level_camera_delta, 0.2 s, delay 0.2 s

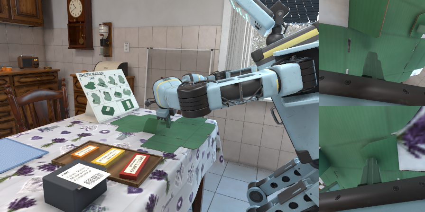R 55 371 1203, -20 91 -37, 42 42 81, 0. L 56 349 1037, 17 92 36, 43 -40 81, 0. Base. Camera 394, 1 24 97, 100 -3 0

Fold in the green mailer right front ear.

R501505499500500499500 L586501458495500502501 B500500500
